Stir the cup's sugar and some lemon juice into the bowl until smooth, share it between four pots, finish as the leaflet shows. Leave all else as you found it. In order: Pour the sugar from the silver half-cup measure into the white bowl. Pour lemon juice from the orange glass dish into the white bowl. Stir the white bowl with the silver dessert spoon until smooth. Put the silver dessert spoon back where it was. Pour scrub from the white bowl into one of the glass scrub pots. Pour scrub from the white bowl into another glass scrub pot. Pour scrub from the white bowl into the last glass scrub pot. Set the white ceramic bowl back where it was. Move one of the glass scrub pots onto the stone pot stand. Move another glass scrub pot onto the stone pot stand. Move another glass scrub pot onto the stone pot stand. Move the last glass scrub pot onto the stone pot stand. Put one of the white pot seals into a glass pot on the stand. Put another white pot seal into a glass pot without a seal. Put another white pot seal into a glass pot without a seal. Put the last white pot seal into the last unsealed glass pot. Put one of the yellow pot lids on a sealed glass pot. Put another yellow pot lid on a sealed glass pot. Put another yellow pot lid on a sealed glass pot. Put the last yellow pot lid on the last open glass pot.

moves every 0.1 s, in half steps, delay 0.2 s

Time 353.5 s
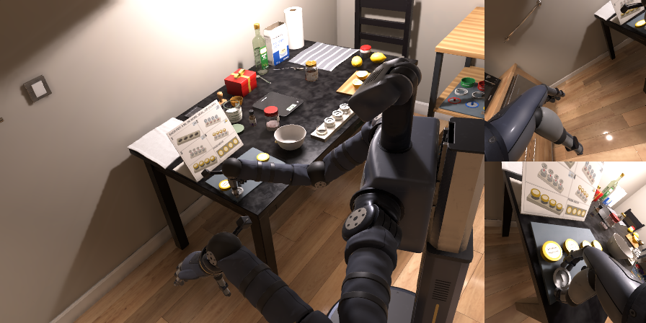C539 R458780552500600500500500600044t515516624i524574625m506575625r490541564l478539559e536751529 L453716399500600500586500449096t515512623i521394624m504394625r487393622l472396602e527683329

R541464537
R565470557500496500500
R576476567
R578476568499496498500e558520557
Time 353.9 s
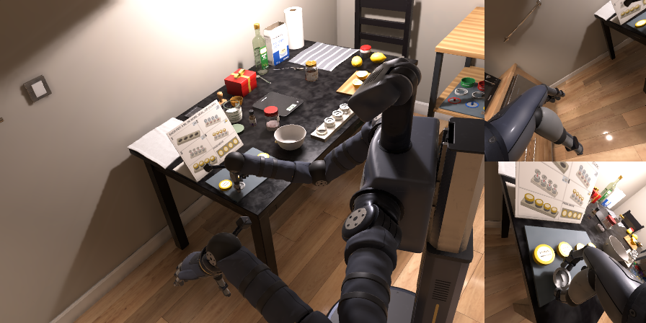C539 R464774557500600500499500600044t515516624i524574625m506575625r490541564l478539559e542754535 L452716399500600500586500449096t515512623i521394624m504394625r487393622l472396602e527683329

R578476566499496498500e558514557
R575476565499496498500e558514547
R575476565500496500500e554516531
R576476567500496500500e552516526
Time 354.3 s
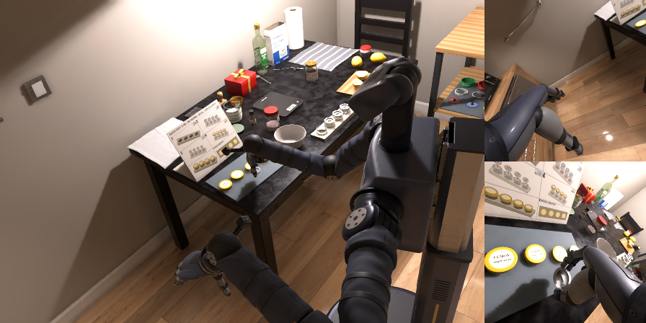C539 R481768572500600499496501600044t515516624i524574625m506575625r490541564l478539559e555758546 L452716399500600500586500448096t515512623i521394624m504394625r487393622l472396602e527683329

R576476567499496498500e551510528
R576476567499496498500
R576478567500496500500
R578480566502496499500
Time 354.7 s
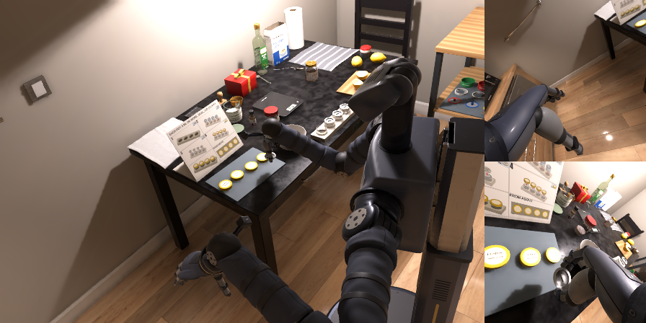C539 R497763586500600499492501600044t515516624i524574625m506575625r490541564l478539559e566760552 L453716399500600500586500449096t515512623i521394624m504394625r487393622l472396602e527683329

R578484566
R578490566500496500500
R576496567500496500500
R578500568499496498500
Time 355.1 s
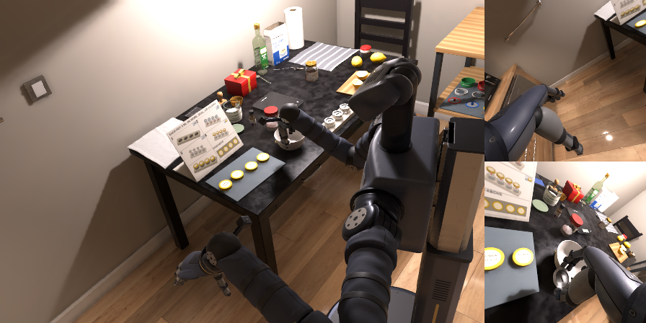C539 R514759601500600499490500599044t515516624i524574625m506575625r490541564l478539559e580760559 L453716399500600500586500449096t515512623i521394624m504394625r487393622l472396602e527683329

R578502568
R578504568502496499500e566492514
R578512566502496499500e566494507
R578520566500496500500e560496501
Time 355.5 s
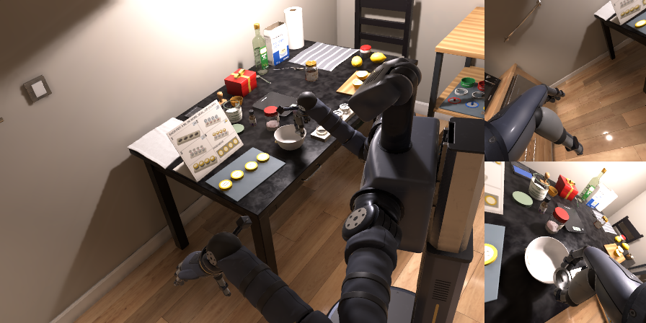C539 R531759615500600499487501599044t515516624i524574625m506575625r490541564l478539559e593759562 L453716399500600500586500449096t515512623i521394624m504394625r487393622l472396602e527683329

R575528565500496500500
R565530557
R541532537
R519528516502500499500
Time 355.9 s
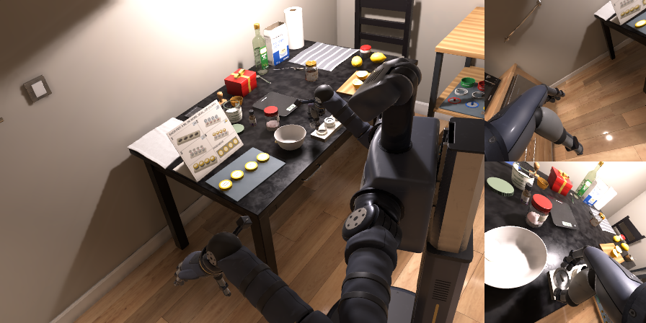C539 R546763628500600499483501599044t515516624i524574625m506575625r490541564l478539559e603758562 L453716399500600500586500449096t515512623i521394624m504394625r487393622l472396602e527683329

R505516503
hold
R499500498500500500500
hold
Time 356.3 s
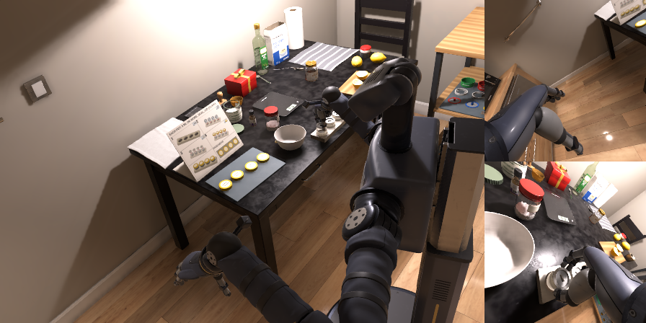C539 R552769633500600500483501599044t515516624i524574625m506575625r490541564l478539559e607759560 L453716399500600500586500449096t515512623i521394624m504394625r487393622l472396602e527683329

R500500500498500501500
R500502500494500500500
R500504500489500499500
R498506501487500497500
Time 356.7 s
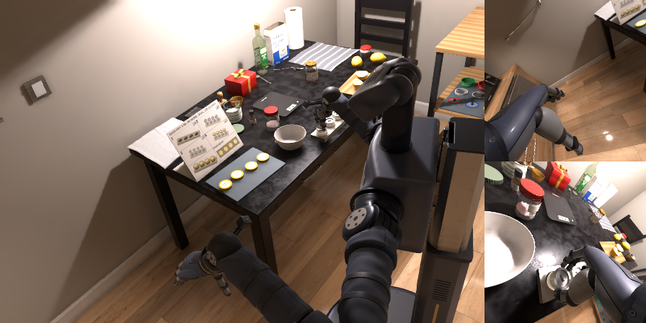C539 R552769633500600499483501599044t515516624i524574625m506575625r490541564l478539559e606759560 L453716399500600500586500449096t515512623i521394624m504394625r487393622l472396602e527683329

R499506502489500499500
R500504500
hold
R501500502
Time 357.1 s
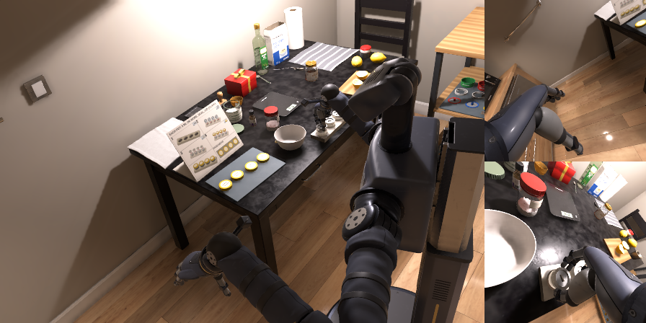C539 R551770633501600491483509598044t515516624i524574625m506575625r490541564l478539559e605758563 L453716399500600500586500449096t515512623i521394624m504394625r487393622l472396602e527683329

R500502506502500499500
R499504502508500500500
R499504498511500501500
R500506494511500503500l501500499
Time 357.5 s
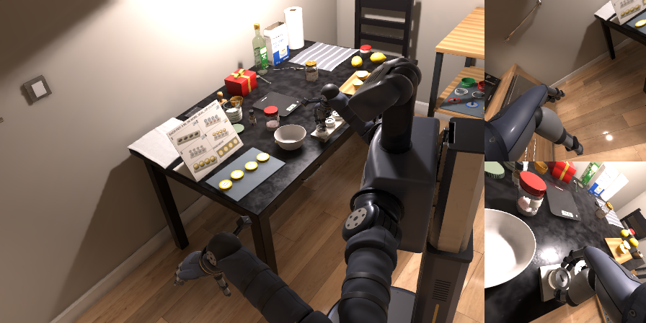C539 R551770634501600492483509598044t515516624i524574625m506575625r490541564l478539559e605758562 L453716399500600500586500449096t515512623i521394624m504394625r487393622l472396602e527683329

R501504496509500502500
R501502498
R502502499502500499500
hold
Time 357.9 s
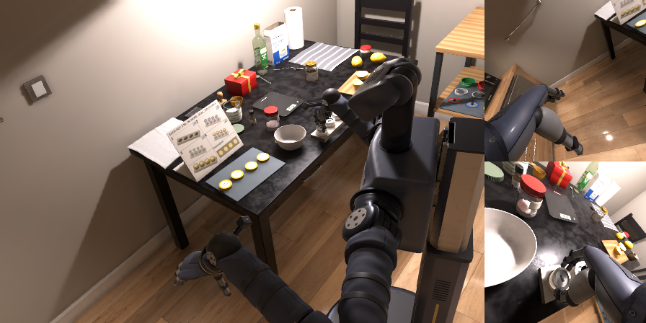C539 R551771633500600499483501599044t515516624i524574625m506575625r490541564l479539558e606760559 L453716399500600500586500449096t515512623i521394624m504394625r487393622l472396602e527683329

hold
Rt500501500
hold
Rt500499500i500501500m500501500
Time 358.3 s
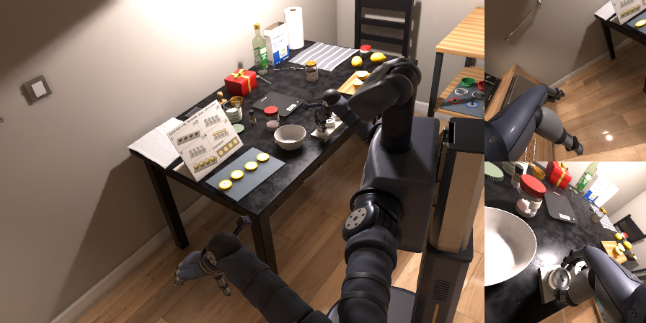C539 R552772633500600500483501599044t515516624i524574625m506575625r490541564l479539558e607760559 L453716399500600500586500449096t515512623i521394624m504394625r487393622l472396602e527683329

Rt500497500i500503500m500503500
Rt500496500i500504500m500504500
Rt500494500i500507500m500506500
Rt500497500m500505500r500500501l500500501
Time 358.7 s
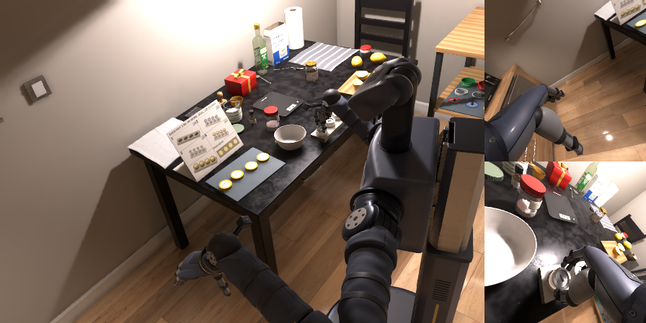C539 R552772633500600499483501599046t515515624i524575625m506576625r490541564l479539558e607760559 L453716399500600500586500449096t515512623i521394624m504394625r487393622l472396602e527683329

Ri500504500r500500502
hold
Rl500500501
hold
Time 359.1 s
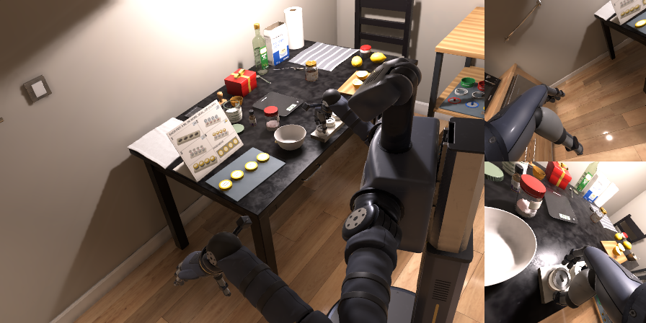C539 R552772633500600499483501599056t515511624i524582625m506582625r490541565l479539559e607760559 L453716399500600500586500449096t515512623i521394624m504394625r487393622l472396602e527683329

hold
R500498500
R500490500
R500478500
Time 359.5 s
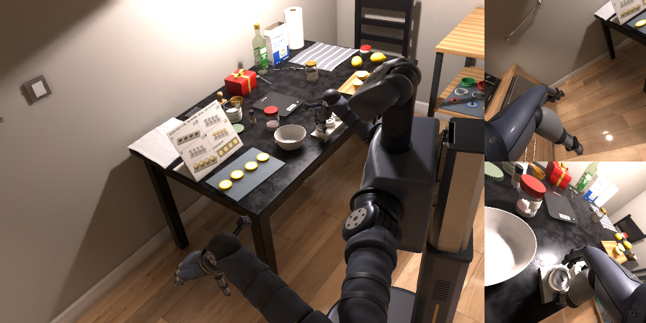C539 R552772633500600499483501599057t515511624i524582625m506583625r490541566l478539559e607760559 L453716399500600500586500449096t515512623i521394624m504394625r487393622l472396602e527683329

R500466500
R500462500
R500468500
R500476500
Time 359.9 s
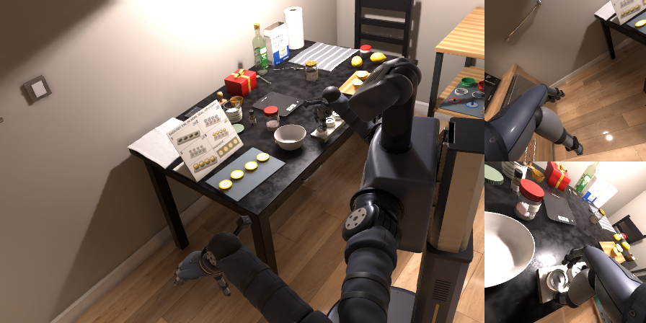C539 R552767633500600500483500599057t515511624i524582625m506583625r490541566l478539559e606759561 L453716399500600500586500449096t515512623i521394624m504394625r487393622l472396602e527683329

hold
hold
R500500500
hold
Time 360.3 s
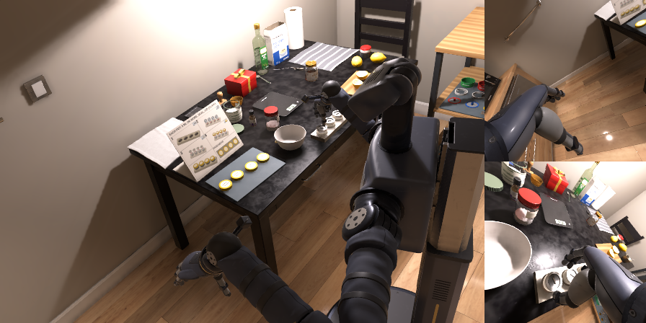C539 R552762633500600500483500599057t515511624i524582625m506583625r490541566l478539559e605757563 L453716399500600500586500449096t515512623i521394624m504394625r487393622l472396602e527683329

R495498497500498500500t500495500i500505500m500505500
R477494483500494500500
R452490467500490500500
R430486452500488500500
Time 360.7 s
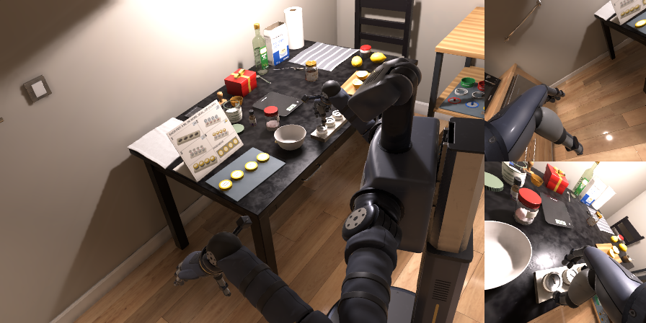C539 R551762632500600499482501598061t515509624i524585625m506585625r490541566l478539559e605757563 L453716399500600500586500449096t515512623i521394624m504394625r487393622l472396602e527683329

R415484444500484500500
R409488439501482502500
R409494437499482502500e455500503
R409498439498484501500
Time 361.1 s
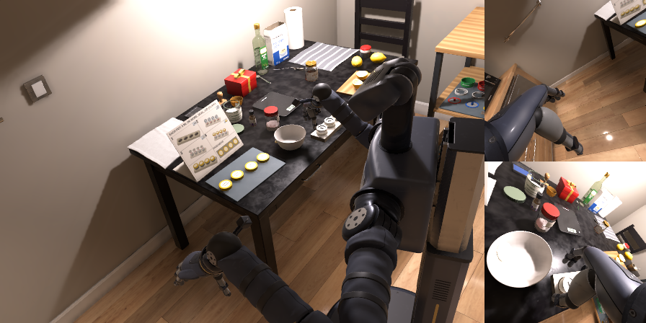C539 R537759623501600500473500596066t514506624i524587625m506587625r490541566l478539559e598757564 L453716399500600500586500449096t515512623i521394624m504394625r487393622l472396602e527683329

R410500441500484500500
R409504439500482500500
R409506437500482500500
R409508439501482502500
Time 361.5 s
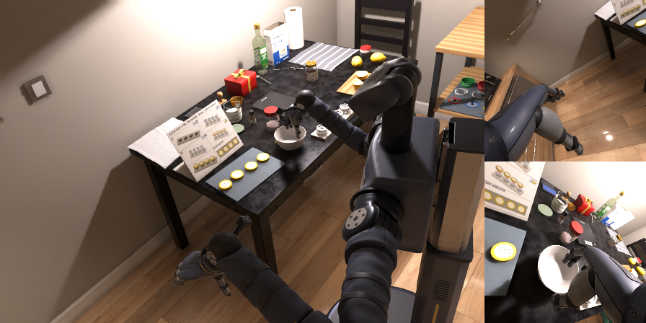C539 R515758609500600500460500592066t514506624i524587625m506587625r490541566l478539559e584757564 L453716399500600500586500449096t515512623i521394624m504394625r487393622l472396602e527683329

R409512439499482502500
R409514439499482502500
R410514441501484502500
R412514441500484500500
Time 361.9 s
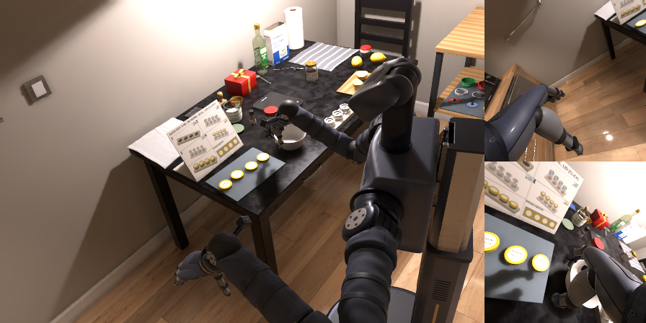C539 R495761595500600499448501585066t514506624i524587625m506587625r490541566l478539559e571757560 L453716399500600500586500449096t515512623i521394624m504394625r487393622l472396602e527683329

R411514439500482500500
R409514439501482502500
R410514441501484502500
R410514441501484502500
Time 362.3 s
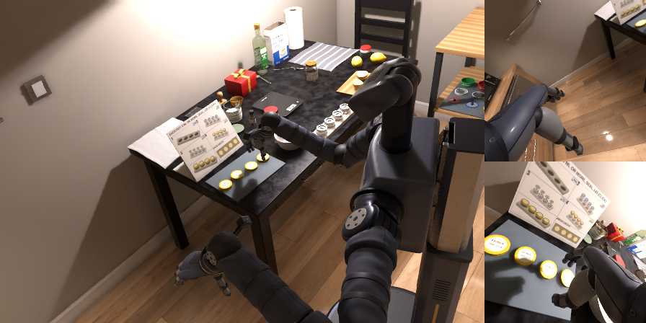C539 R478763584501600500439501579066t514506624i524587625m506587625r490541566l478539559e561756556 L453716399500600500586500449096t515512623i521394624m504394625r487393622l472396602e527683329

R409516439501482502500
R411516439501482502500e446472475
R419516445501484502500e455464493
R447520464499490502500e475472509
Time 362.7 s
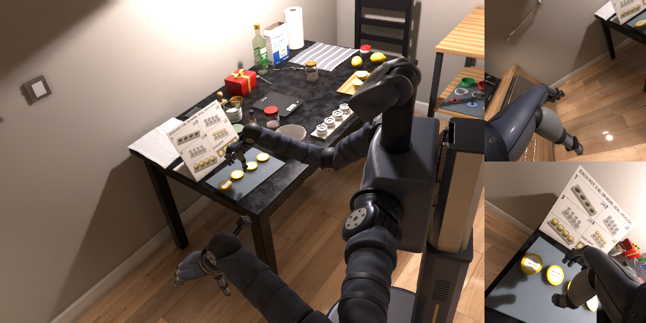C539 R457767571500600500429500570066t514506624i524587625m506587625r490541566l478539559e548752549 L453716399500600500586500449096t515512623i521394624m504394625r487393622l472396602e527683329

R477524485498496501500e493486514
R496516499e503496512
hold
hold
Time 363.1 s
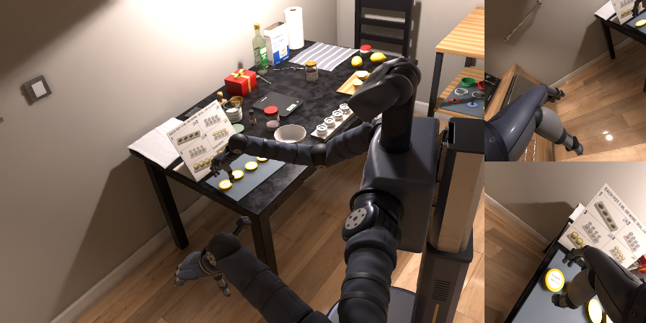C539 R445771562500600500423500564066t514506624i524587625m506587625r490541566l478539559e541747549 L452716399500600500586500449096t515512623i521394624m504394625r487393622l472396602e527683329

hold
R501510502
R501518502
R501528502
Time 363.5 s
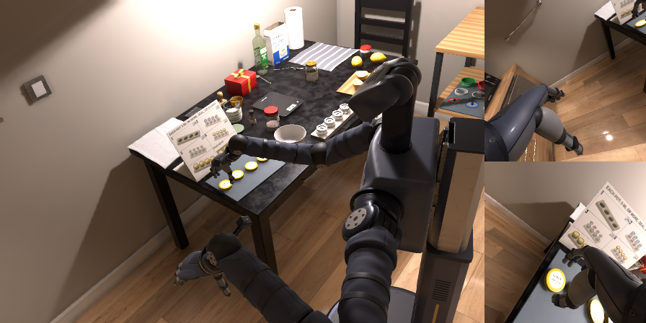C539 R445772563500600500423500564066t514506624i524587625m506587625r490541566l478539559e542747549 L452716399500600500586500449096t515512623i521394624m504394625r487393622l472396602e527683329

R501532502
R500528500
R500518500
R500510500
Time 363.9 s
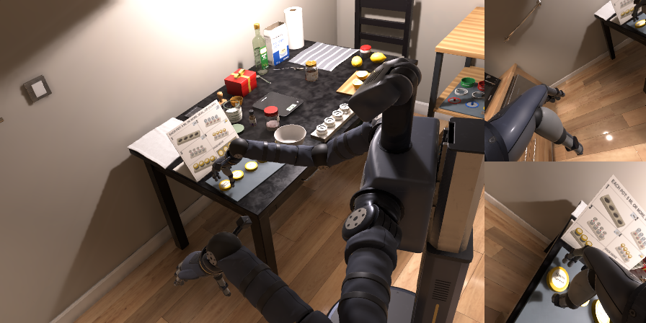C539 R445777563500600500423500564066t514506624i524587625m506587625r490541566l478539559e543748549 L453716399500600500586500449096t515512623i521394624m504394625r487393622l472396602e527683329

hold
hold
hold
Rt501510500i500491500m500492500
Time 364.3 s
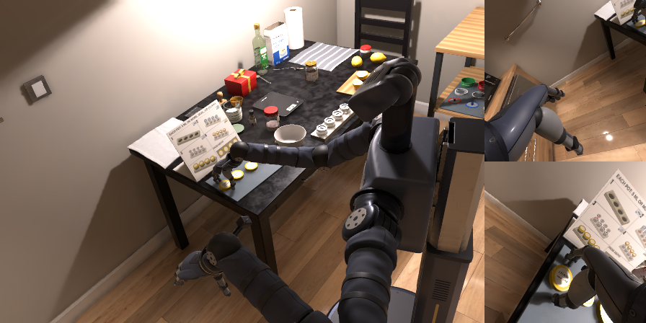C539 R445780563500600500423500564066t514506624i524587625m506587625r490541566l478539559e543749548 L453716399500600500586500449096t515512623i521394624m504394625r487393622l472396602e527683329

Rt501513500i500487500m500488500
Rt500513500i500488500m500488500
Rt500501500i499500500m500500499
Rt500510499i499498500m500499499r500500499l501500499
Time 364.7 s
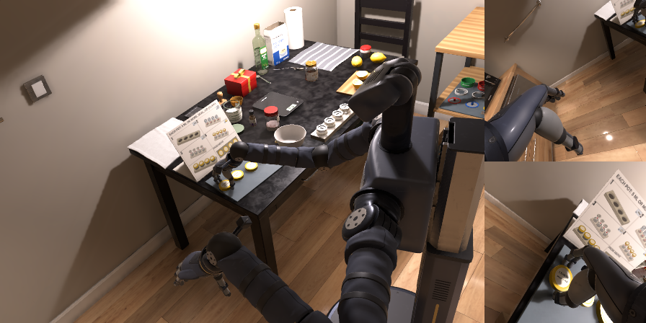C539 R445780563500600500423500564053t515513624i524580625m506581625r490541566l478539559e543749548 L453716399500600500586500449096t515512623i521394624m504394625r487393622l472396602e527683329

Rt502519497i499493499m500495498r500500497l501500497
Rt502523496i499489499m500491498
Rt502520496i499488498m500490498r500500497
Rt501522496i499485498m500488498r500500497l501501498
